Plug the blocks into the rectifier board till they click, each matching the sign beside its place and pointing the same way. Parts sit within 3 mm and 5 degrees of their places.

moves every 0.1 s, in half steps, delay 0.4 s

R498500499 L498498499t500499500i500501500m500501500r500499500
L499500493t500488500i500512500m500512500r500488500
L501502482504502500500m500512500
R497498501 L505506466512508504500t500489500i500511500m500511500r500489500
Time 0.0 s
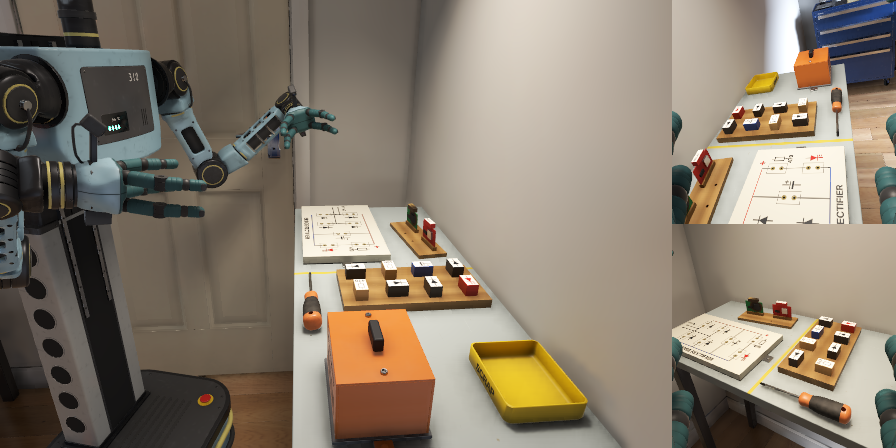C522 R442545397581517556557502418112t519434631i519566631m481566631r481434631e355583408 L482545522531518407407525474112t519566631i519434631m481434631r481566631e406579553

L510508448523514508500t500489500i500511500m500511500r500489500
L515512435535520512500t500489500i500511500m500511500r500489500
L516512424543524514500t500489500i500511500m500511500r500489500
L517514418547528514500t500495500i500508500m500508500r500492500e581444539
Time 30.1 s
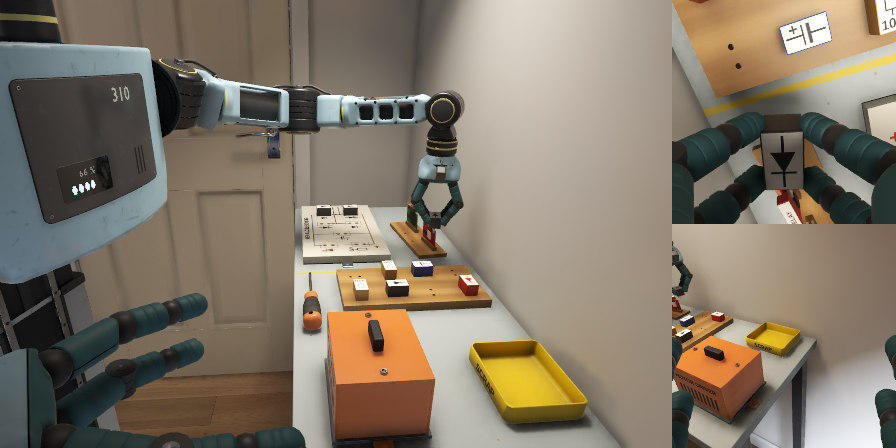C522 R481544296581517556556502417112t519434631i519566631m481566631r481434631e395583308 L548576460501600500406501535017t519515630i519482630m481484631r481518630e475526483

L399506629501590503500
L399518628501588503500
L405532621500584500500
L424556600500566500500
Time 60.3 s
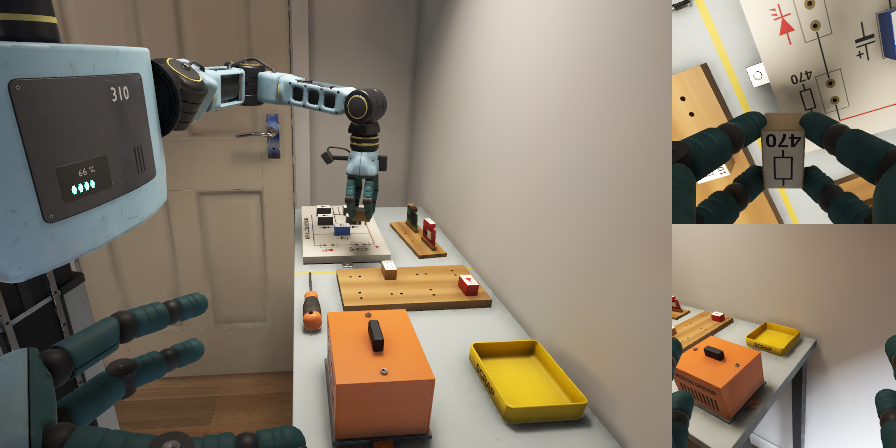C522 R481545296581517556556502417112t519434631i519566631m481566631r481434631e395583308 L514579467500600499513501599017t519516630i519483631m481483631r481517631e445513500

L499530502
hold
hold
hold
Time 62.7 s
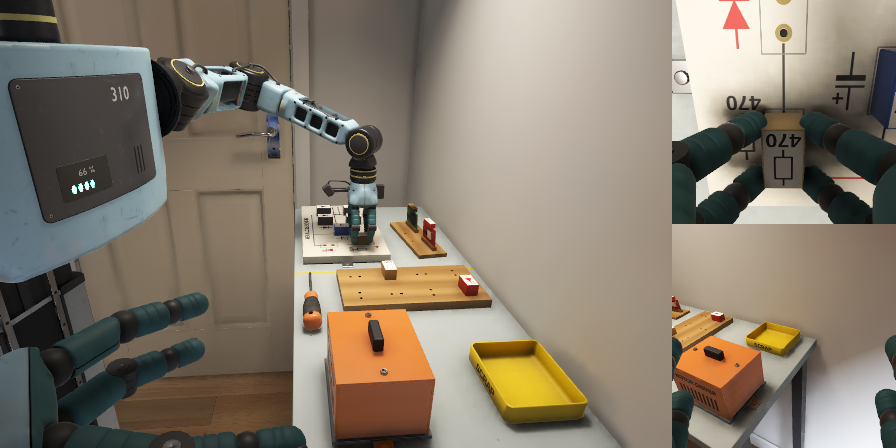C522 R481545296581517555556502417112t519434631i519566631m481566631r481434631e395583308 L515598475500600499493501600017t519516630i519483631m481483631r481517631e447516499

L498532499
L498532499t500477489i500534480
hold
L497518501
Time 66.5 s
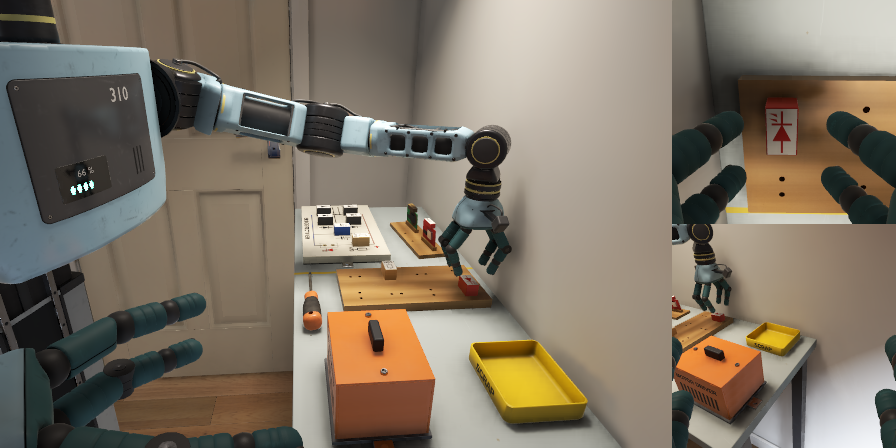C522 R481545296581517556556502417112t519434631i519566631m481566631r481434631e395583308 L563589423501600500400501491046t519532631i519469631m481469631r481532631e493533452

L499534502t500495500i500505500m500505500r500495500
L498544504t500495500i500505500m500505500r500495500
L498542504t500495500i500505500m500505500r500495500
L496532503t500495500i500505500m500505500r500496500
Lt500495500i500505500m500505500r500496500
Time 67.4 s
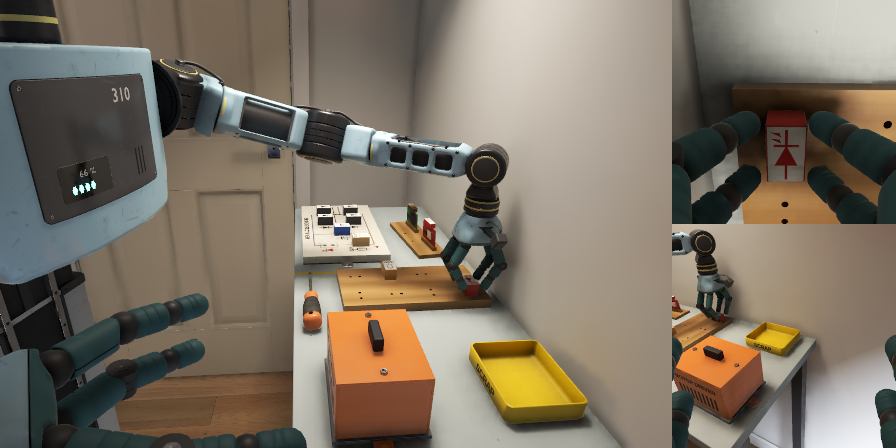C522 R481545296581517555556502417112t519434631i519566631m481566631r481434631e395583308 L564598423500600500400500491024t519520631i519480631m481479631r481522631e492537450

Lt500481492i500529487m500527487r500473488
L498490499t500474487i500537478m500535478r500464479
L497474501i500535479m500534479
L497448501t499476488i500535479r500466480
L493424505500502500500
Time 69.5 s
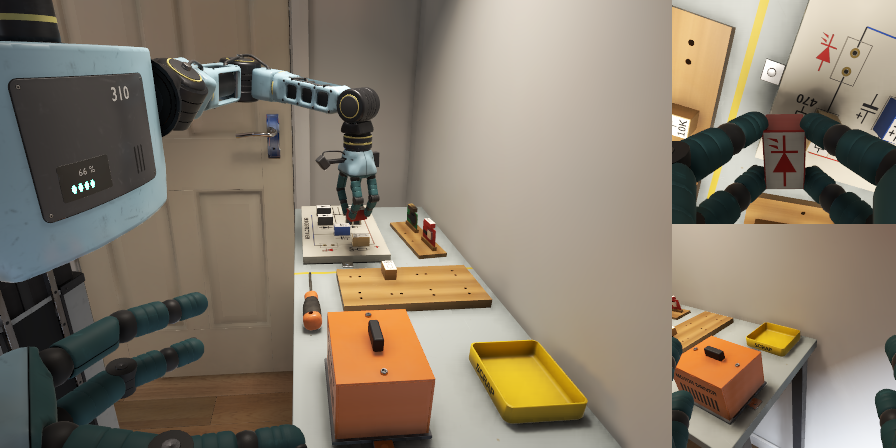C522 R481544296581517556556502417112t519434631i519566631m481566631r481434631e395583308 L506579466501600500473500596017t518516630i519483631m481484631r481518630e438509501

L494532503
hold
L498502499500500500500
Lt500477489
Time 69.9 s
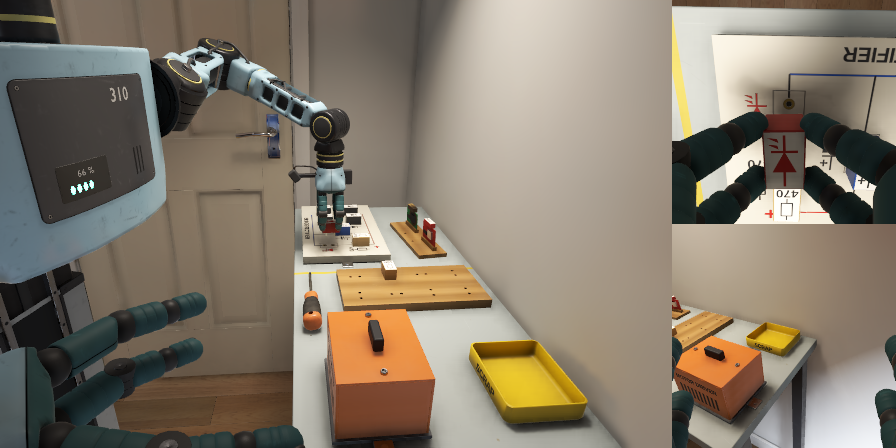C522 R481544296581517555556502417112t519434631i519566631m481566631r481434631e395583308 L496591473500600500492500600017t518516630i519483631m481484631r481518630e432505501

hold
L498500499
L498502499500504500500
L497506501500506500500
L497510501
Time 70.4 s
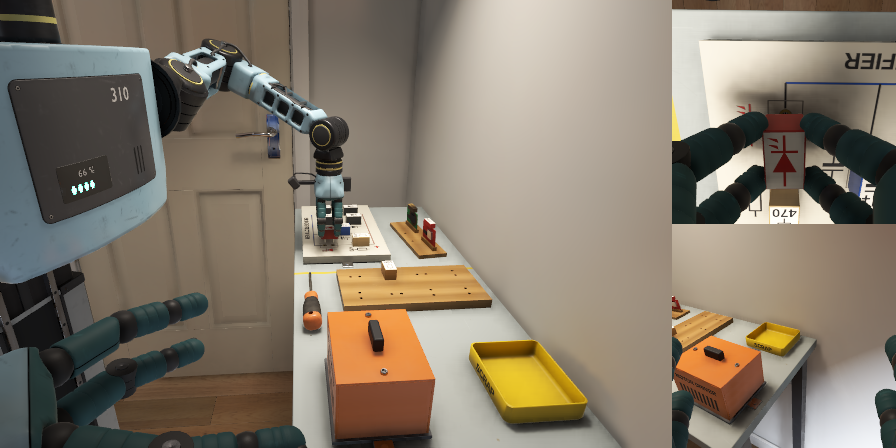C522 R481545296581517555556502417112t519434631i519566631m481566631r481434631e395583308 L496593473500600500492500600017t518516630i519483631m481484631r481518630e432505501

L498514499
L496518498
L496520498
L498516499
L498508499
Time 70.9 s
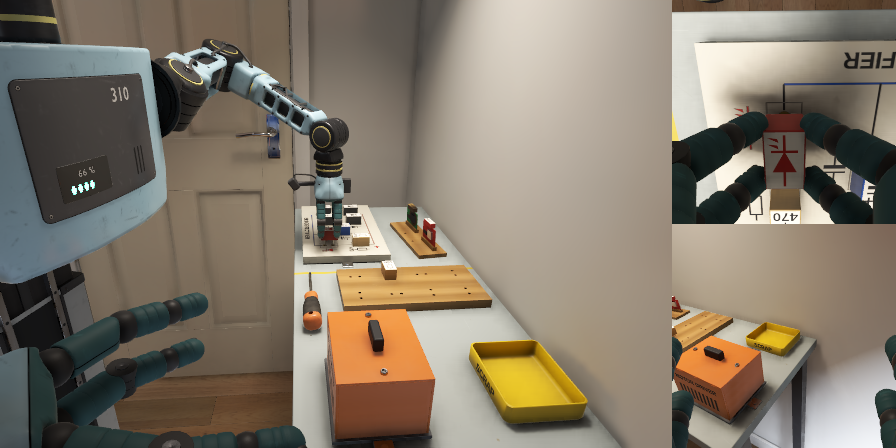C522 R481545296581517555556502417112t519434631i519566631m481566631r481434631e395583308 L496594474500600500495500600017t518516630i519483631m481484631r481518630e433505501

hold
hold
hold
L498508499
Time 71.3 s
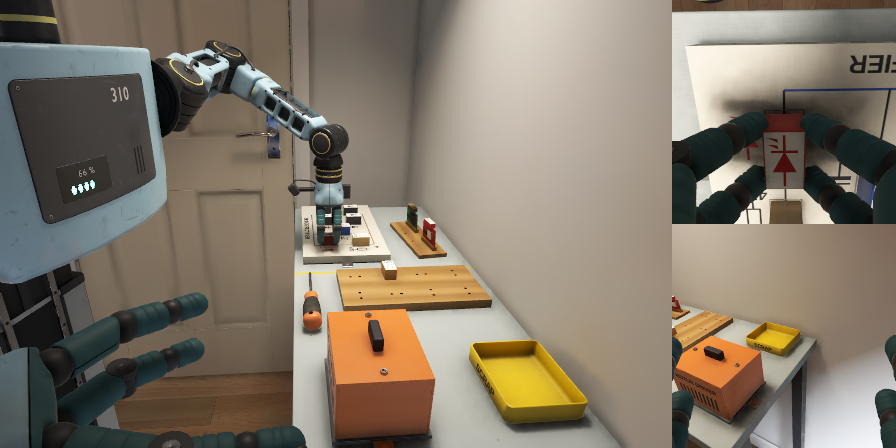C522 R481545296581517555556502417112t519434631i519566631m481566631r481434631e395583308 L496598474500600500495500600017t518516630i519483631m481484631r481518630e434506501

L498518499
L498526499
L498530499
L498530499
hold
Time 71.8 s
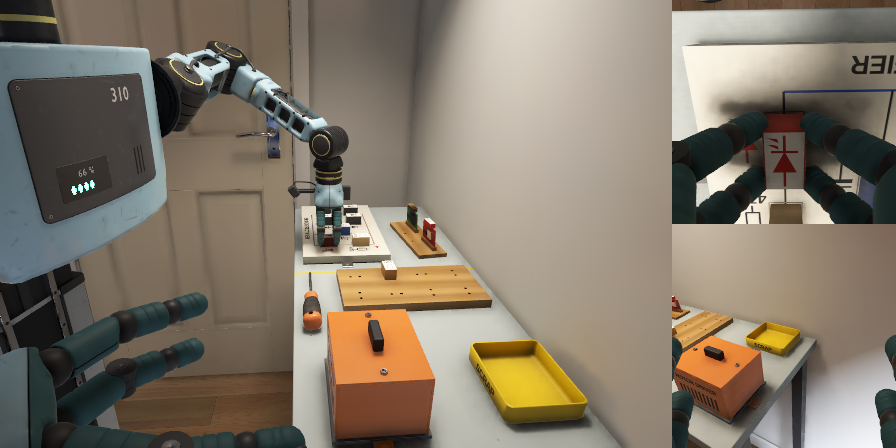C522 R481544296581517555556502417112t519434631i519566631m481566631r481434631e395583308 L496598473500600500495500600017t519517630i519483630m481484631r481518630e434506501

L497518501
L497506501
L499500502
L497494501
L498494499498500499500
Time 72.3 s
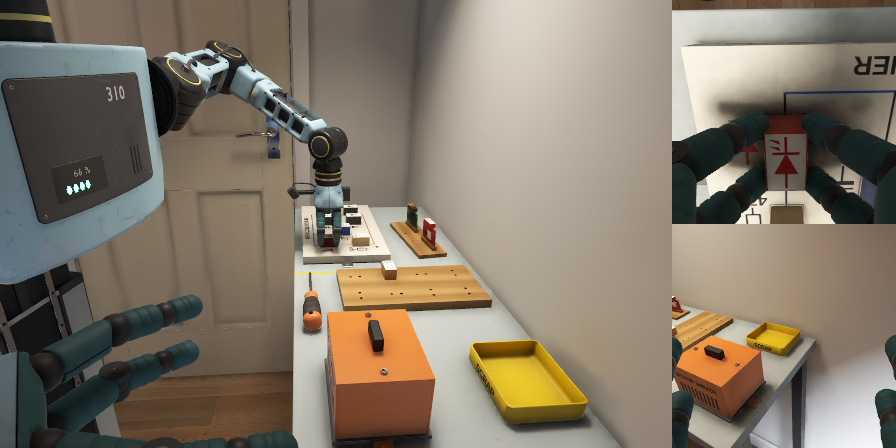C522 R480545296581517556556502417112t519434631i519566631m481566631r481434631e395583308 L496599473501600500495500600017t518517630i519484630m481485630r481518630e435507501

L498494499
hold
hold
L498492499t500482492i500528486m500527486r500473487
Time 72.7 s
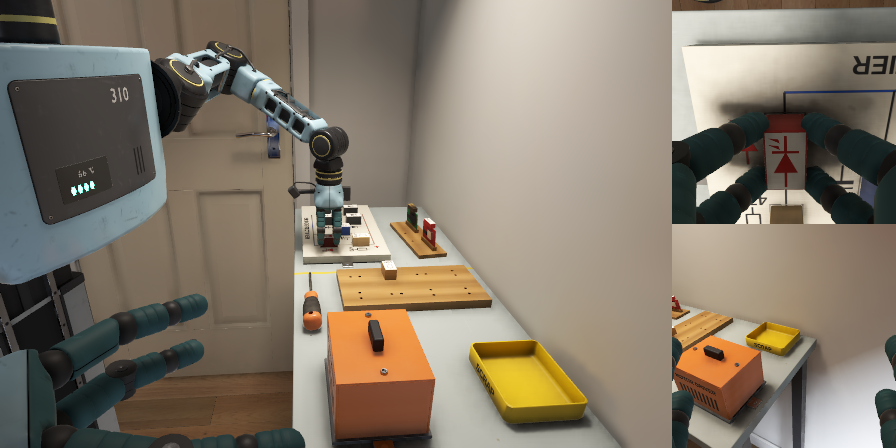C522 R481545296581517555556502417112t519434631i519566631m481566631r481434631e395583308 L496598473500600500495500600017t518517630i519484630m481485630r481518630e434506501

L498486499t500494498i500510497m500510497r500490497
L498478499t500501500i500499500m500499500r500501500
L498464499t500503500i500497500m500497500r500503500
L498440499499500497500t500505500i500495499m500496499r500505500
L497424501498500495500t500517500i500482499m500482499r500517500
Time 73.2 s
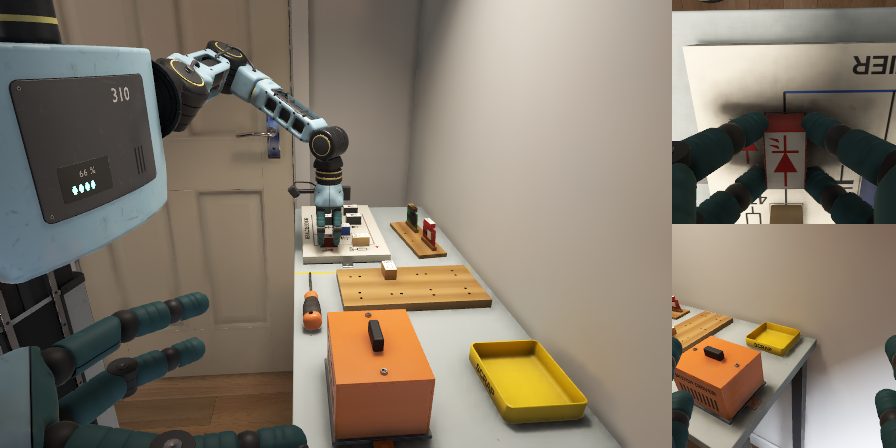C522 R481544296581517555556502417112t519434631i519566631m481566631r481434631e395583308 L496598473500600499495501600018t519517630i519483631m481484631r481518630e434506501

L500422504493500483500t500528501i500472500m500471500r500528500e440472493
L502426505488500471500t500525500i500473500m500473500r500525500e420470489
L502436508484500462500t500515500m500482500
L505440512483500459500t500506500i500492500
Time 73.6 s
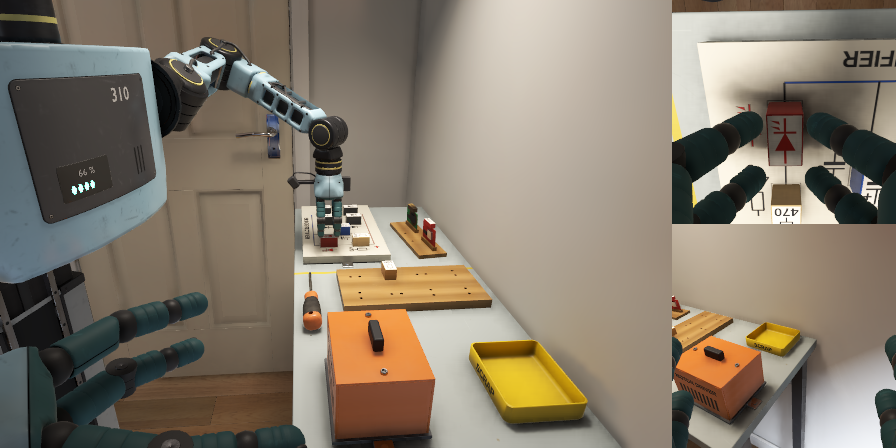C522 R481544296581517555556502417112t519434631i519566631m481566631r481434631e395583308 L496589474502600499495501600033t519525630i519476631m481477631r481525631e430503500

L508444515482500458500i500497500
L509446516482500458500r500502500
L513446518482500458500
L515448519482500458500
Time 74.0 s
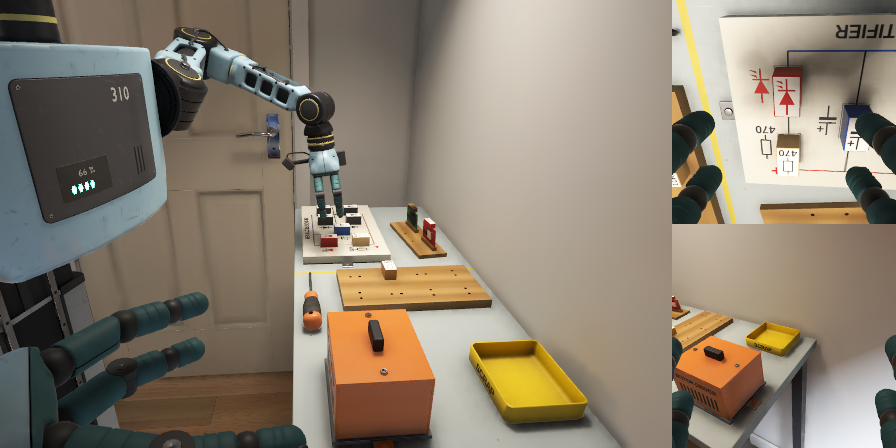C522 R481544296581517556556502417112t519434631i519566631m481566631r481434631e395583308 L497577475521597491496510599083t519550631i519451631m481451631r481549631e416498498

L517450523482500458500
L519452524482500458500
L520454527483500459500
L521454525483498459500
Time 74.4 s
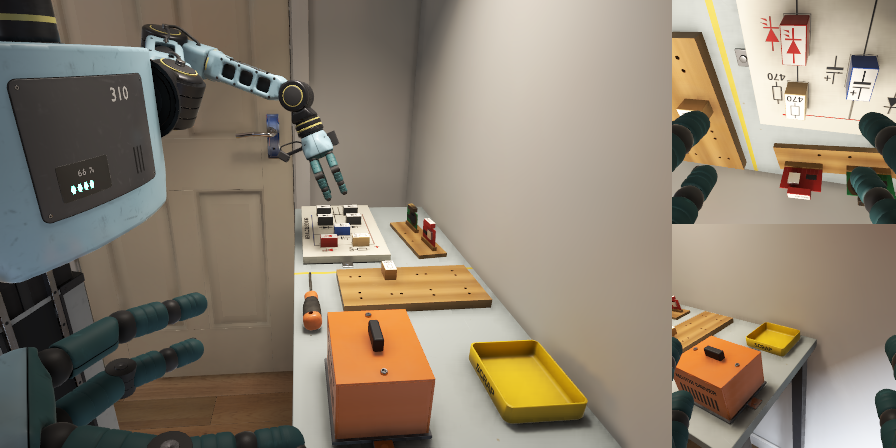C522 R481544296581517556556502417112t519434631i519566631m481566631r481434631e395583308 L500568478544587480500522598084t519550631i519450631m481450631r481550631e402499494

L521458525484498462500
L520462522487500466500
L518468521490500476500
L515472515494500486500
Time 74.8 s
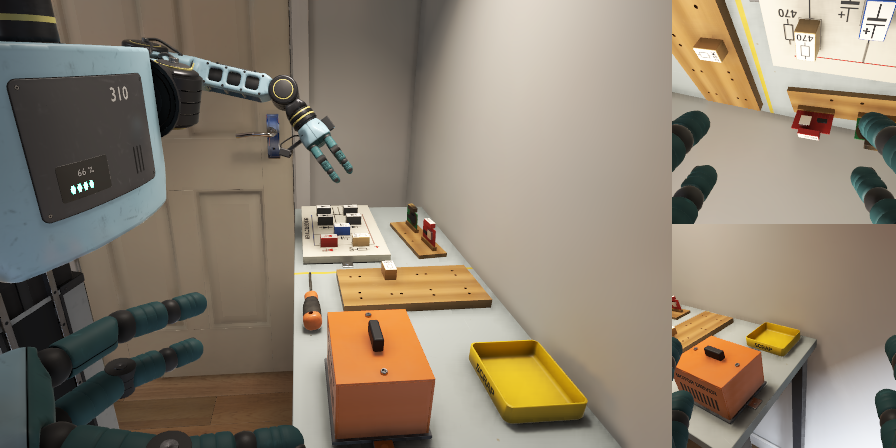C522 R481544296581517556556502417112t519434631i519566631m481566631r481434631e395583308 L504559482564571472506532595084t519550631i519450631m481450631r481550631e394507491

L509482509
L505490503
hold
hold
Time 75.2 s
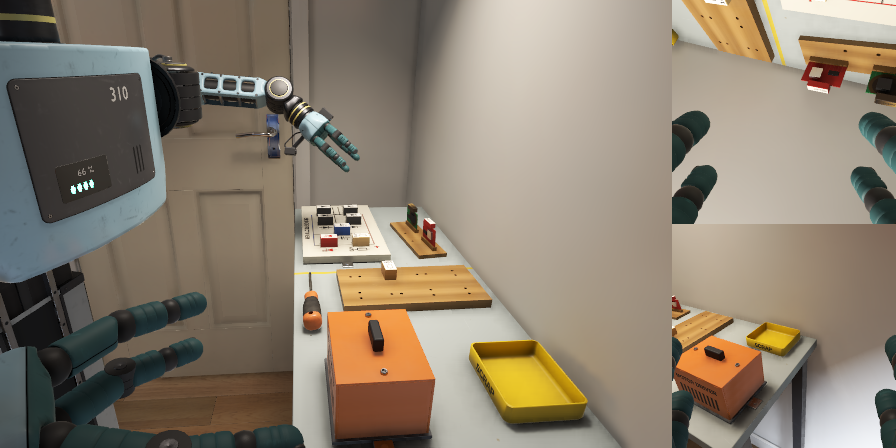C522 R481544296581517556556502417112t519434631i519566631m481566631r481434631e395583308 L508553486574558467512537592084t519550631i519450631m481450631r481550631e392516490

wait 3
L498500499
L498502499
hold
hold
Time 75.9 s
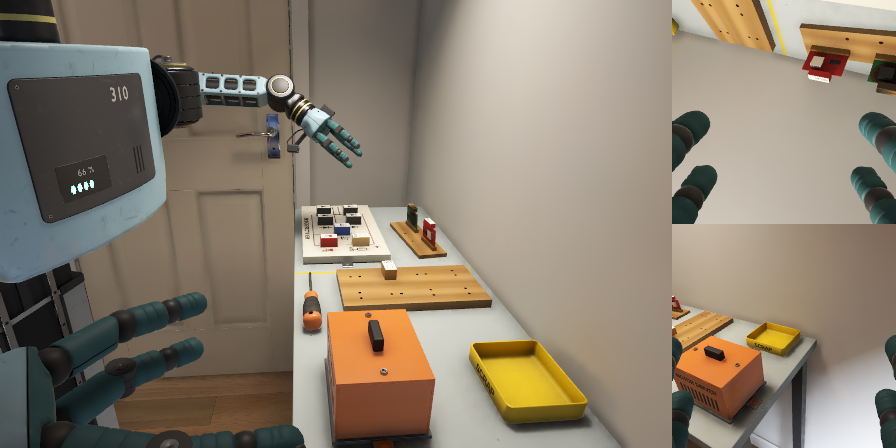C522 R481544296581517555556502417112t519434631i519566631m481566631r481434631e395583308 L508552486575557467512537592084t519550631i519450631m481450631r481550631e392516491

hold
hold
hold
hold
hold
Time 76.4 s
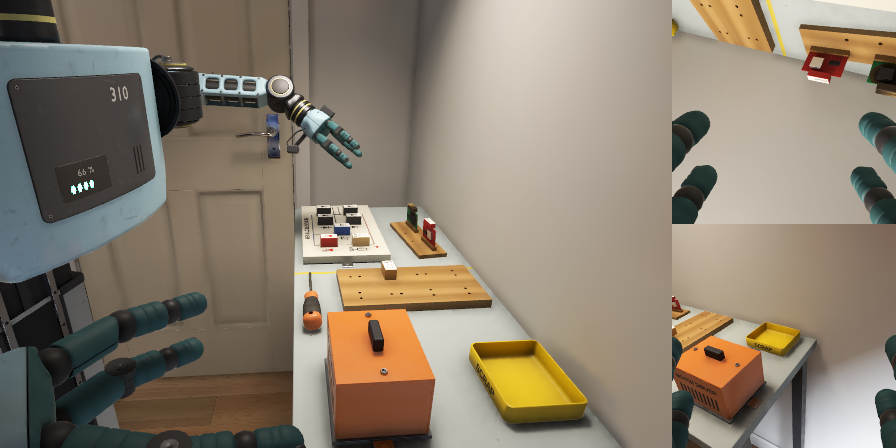C522 R481544296581517555556502417112t519434631i519566631m481566631r481434631e395583308 L508552486575557467512537592084t519550631i519450631m481450631r481550631e392516491

hold
hold
hold
hold
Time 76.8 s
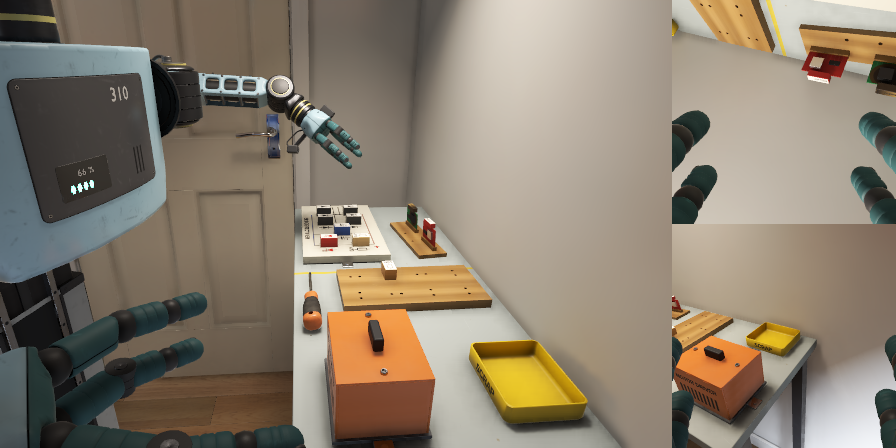C522 R481544296581517555556502417112t519434631i519566631m481566631r481434631e395583308 L508552486575557467512537592084t519550631i519450631m481450631r481550631e392516491

hold
hold
hold
hold
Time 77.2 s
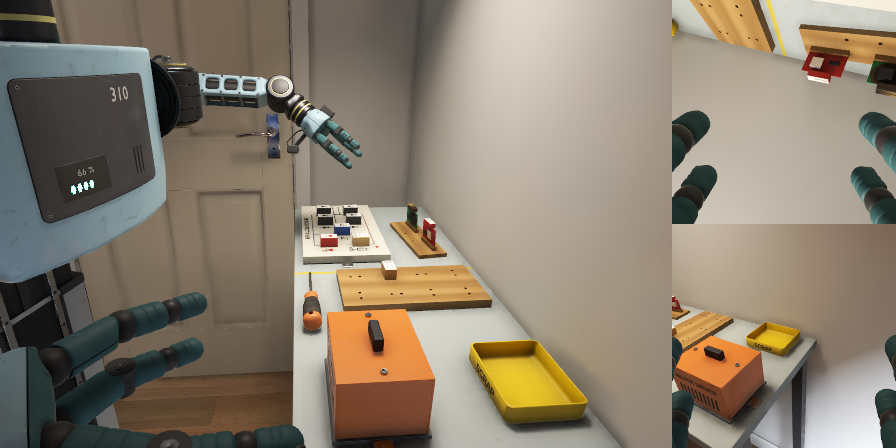C522 R481544296581517555556502417112t519434631i519566631m481566631r481434631e395583308 L508552486575557467512537592084t519550631i519450631m481450631r481550631e392516491

done
